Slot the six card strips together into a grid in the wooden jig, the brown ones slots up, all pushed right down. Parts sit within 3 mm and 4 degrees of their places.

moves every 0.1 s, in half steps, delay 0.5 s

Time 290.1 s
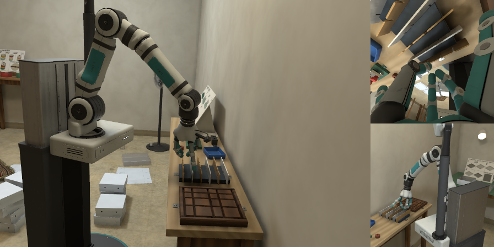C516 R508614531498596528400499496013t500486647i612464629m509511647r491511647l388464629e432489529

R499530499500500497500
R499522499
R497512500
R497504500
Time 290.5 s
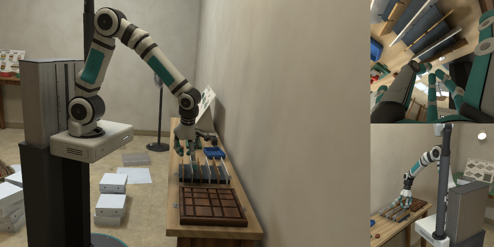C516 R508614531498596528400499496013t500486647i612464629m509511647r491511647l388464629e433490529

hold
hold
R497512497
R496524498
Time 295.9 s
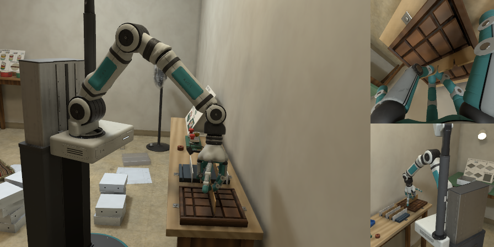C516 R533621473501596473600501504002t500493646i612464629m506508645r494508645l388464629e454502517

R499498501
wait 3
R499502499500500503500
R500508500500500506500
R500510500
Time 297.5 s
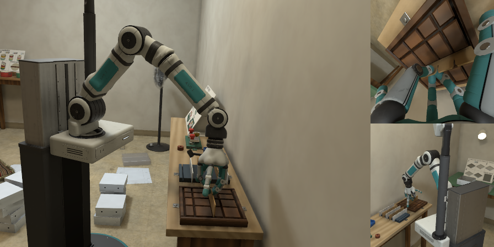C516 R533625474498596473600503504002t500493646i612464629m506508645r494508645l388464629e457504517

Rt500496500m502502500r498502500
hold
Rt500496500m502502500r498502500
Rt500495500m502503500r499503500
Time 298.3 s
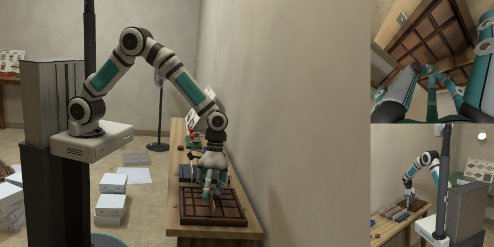C516 R533627473498596473600503504008t500490645i612464629m508510645r492510645l388464629e457504516

hold
R497486500
R497470503
R495450515
R494440535499500501500
R490450566497500500500
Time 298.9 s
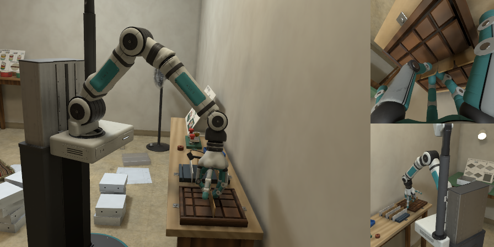C516 R533627473498596473600503504013t500486646i612464629m508511646r491511646l388464629e457504516

R487470596
R487484613
R485492620497500500500
R484494621
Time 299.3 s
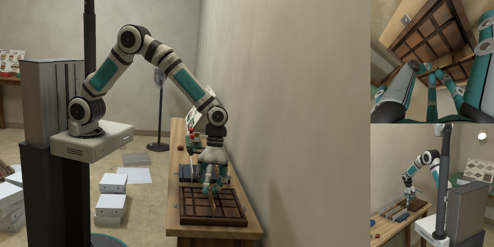C516 R533619476498596473600503504012t500486646i612464629m508511646r492511646l388464629e453500519

R484496621499500499500
R485496620500500497500
R485500617499500499500
R484510604499500499500
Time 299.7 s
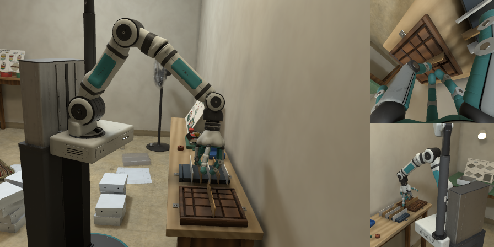C516 R531613497499596471600503504012t500486646i612464629m508511646r492511646l388464629e447496529

R488520587
R490526563501500499500
R493528542
R496522522501500499500
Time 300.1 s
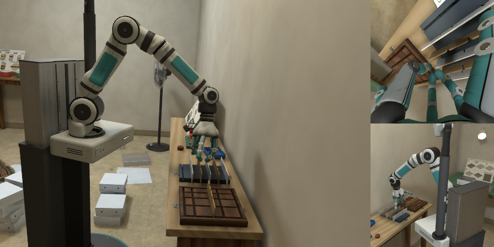C516 R528613524500595468600501504012t500486646i612464629m508511646r492511646l388464629e445494538

R497516508
R497506503
R497500500
hold
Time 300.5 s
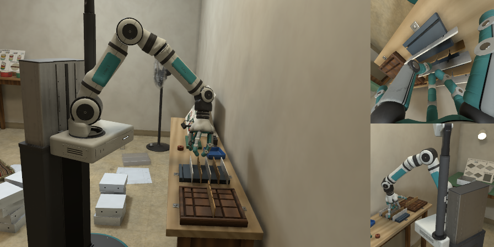C516 R526617541501594467600501504012t500486646i612464629m508511646r492511646l388464629e447496544

hold
R499510499
R497522497
R496524498
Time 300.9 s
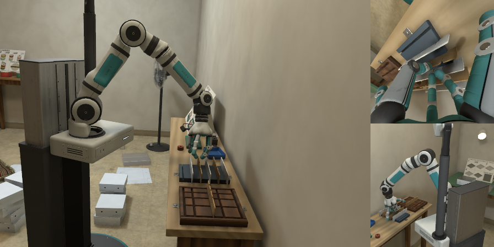C516 R526621543501595467600500504012t500486646i612464629m508511646r492511646l388464629e448497545

R497520500
R497514500
R499508499
hold
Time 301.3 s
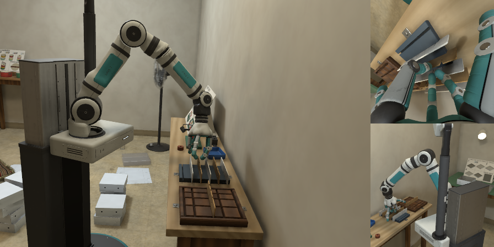C516 R526623543501595468600500504012t500486646i612464629m508511646r492511646l388464629e449498545

hold
hold
Rt500506499m497496498r503496498
hold
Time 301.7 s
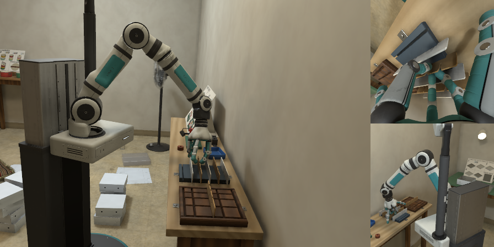C516 R526627543501595467600500504012t500486646i612464629m508511646r492511646l388464629e451499545

Rt500506499m497496498r503496498
Rt500507497m497496498r503496498
Rt500508497m497496498r504497498
Rm496496498r504497498
Rt500508496m496496497r504496497
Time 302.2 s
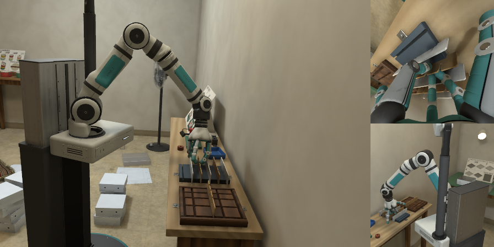C516 R526627543501595468600500504008t500488646i612464629m507510646r492510646l388464629e451499545

Rt500509495
Rm496495496
hold
Rr504495497
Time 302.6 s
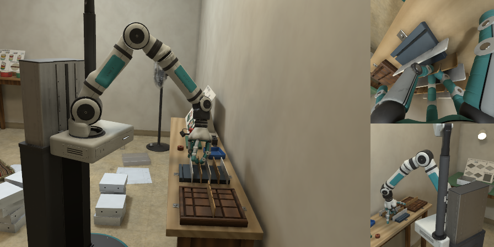C516 R526627543501595468600500504003t500493646i612464629m507508645r493508645l388464629e451499545

hold
R497496500
R497486500
R499470496
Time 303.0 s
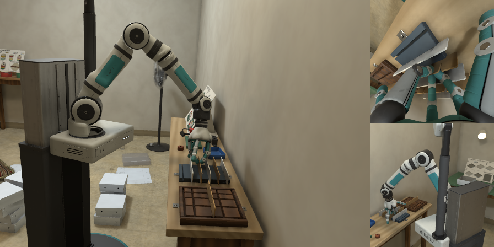C516 R526627543501595468600500504002t500494646i612464629m506508645r493509645l388464629e451499545

R502448482
R507432463
R515430440
R519436417
R524458396
R527482385499500501500
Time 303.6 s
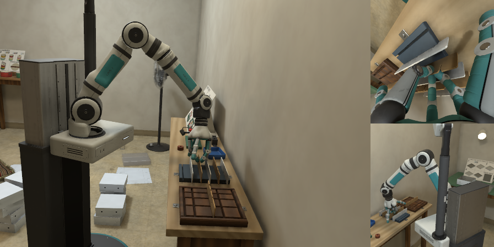C516 R526623543501595468600500504002t500494646i612464629m506508645r493509646l388464629e448497544

R529496381
R530500382
R529508384
R527516388
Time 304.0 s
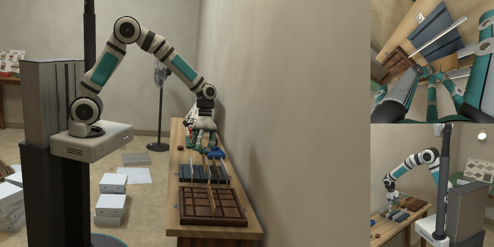C516 R529609528501595468600500504002t500494646i612464629m506508645r493509646l388464629e444494537

R523526400
R518532419
R511538449
R504540478
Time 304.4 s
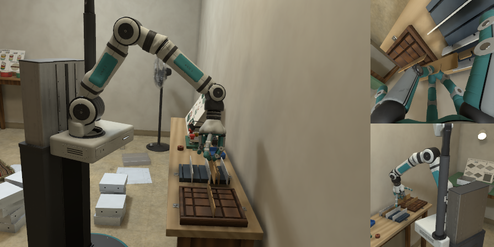C516 R536608503500595468600501504002t500494646i612464629m506508645r493509646l388464629e450497529

R500532494
R499518499
R497508500499500499500
hold
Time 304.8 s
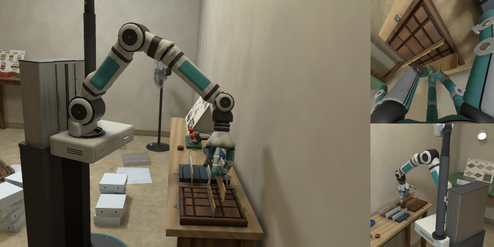C516 R541614483500595468600501504002t500494646i612464629m506508645r493509646l388464629e457502522

hold
hold
R496502501499500499500
R494506503497500497500
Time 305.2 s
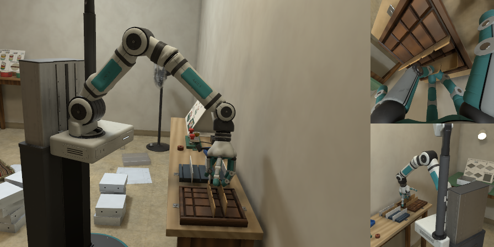C516 R542621481501595467600501504002t500494646i612464629m506508645r493509646l388464629e459504521

R496508501497500497500
R497508500
R497508497
R497508497
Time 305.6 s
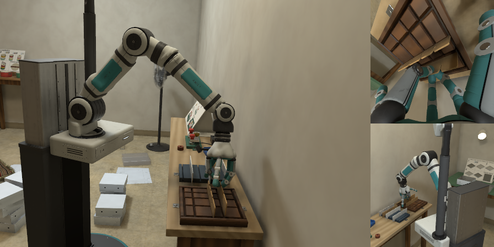C516 R541621481501594467600500504002t500494646i612464629m506508645r493509646l388464629e459504521

R499508499
R497510500
R497508500
R497506500
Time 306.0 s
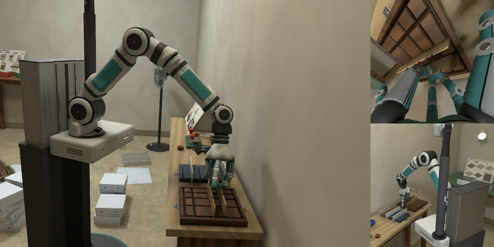C516 R541623482502594466600499504002t500494646i612464629m506508645r493509646l388464629e459504522

R499502499
hold
hold
hold
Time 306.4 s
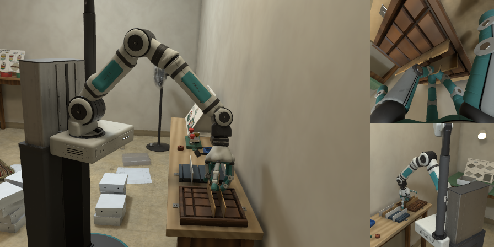C516 R541626482502594466600499504002t500494646i612464629m506508645r493509646l388464629e460505521

hold
R496500498
hold
R497500497
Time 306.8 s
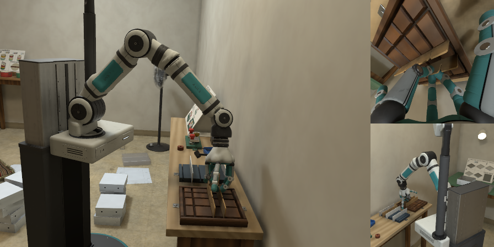C516 R541626482502594466600499504002t500494646i612464629m506508645r493509646l388464629e460505521

hold
hold
hold
Rt500496500m502502500r498502500
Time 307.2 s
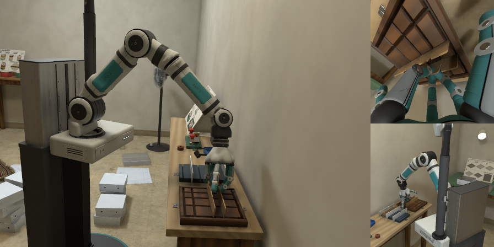C516 R541626482502594466600499504002t500494646i612464629m506508645r493509646l388464629e460505521

hold
Rt500496500m502502500
Rt500495500m502503500r498503500
Rt500495501m501502501
Rr500501501
Rm499500501
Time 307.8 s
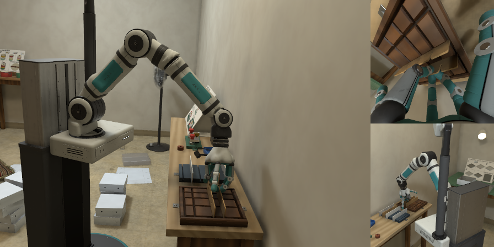C516 R541626481502594466600499504005t500492646i612464629m507509645r493509645l388464629e460505521

hold
hold
R497484500
R497468500
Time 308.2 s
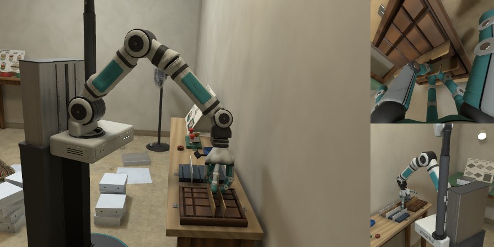C516 R541626481502594466600499504013t500487646i612464629m509512645r491512645l388464629e460505521

R497444503500504497500
R498430507502514490500
R495446521508536476500
R493472534514556462500
R493488539519566458500
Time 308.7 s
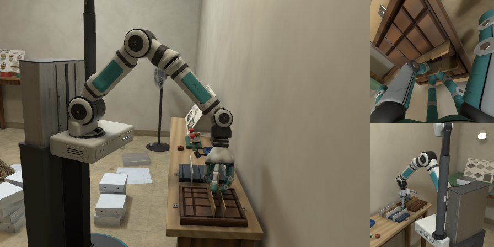C516 R541624481502594466600499504013t500485646i612464629m508511646r491512646l388464629e459504522

R491494541526570460500
R493498542531570463500
R494500541534570469500
R496500539539570475500
